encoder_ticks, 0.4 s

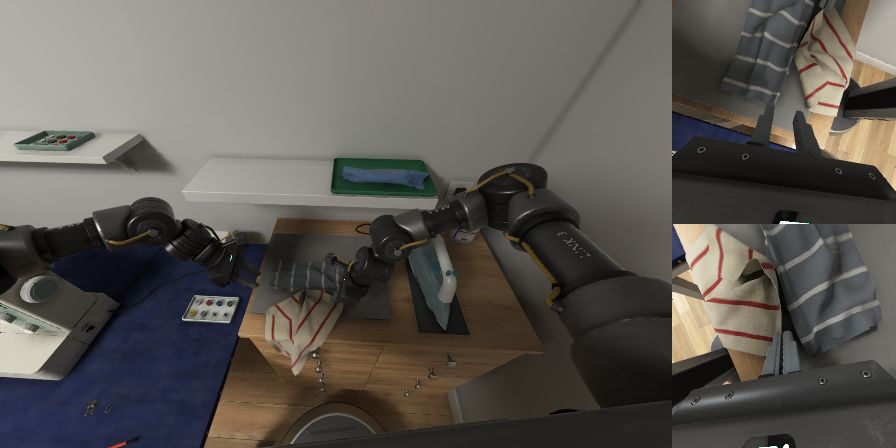R joints 85 20 -116 112 -42 -21 -79, 444 -37 906, 13 39 -91, 95 -31 0, 2. L joints 81 47 -98 106 -53 6 -123, 492 195 960, 0 -50 -87, -100 1 0, 28. Torso joints 826. Base. Head -5 45. Camera 131 -7 1524, 70 -6 -71, -9 -100 0
3010,2273,733,3325,1573,1808,1152,2,2968,2580,938,3252,1447,2120,646,28,826,0,0,2048,1991,2561

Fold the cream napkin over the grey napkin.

3010,2273,733,3325,1573,1808,1152,3,2968,2580,938,3252,1447,2120,646,28,826,0,0,2048,1991,2561
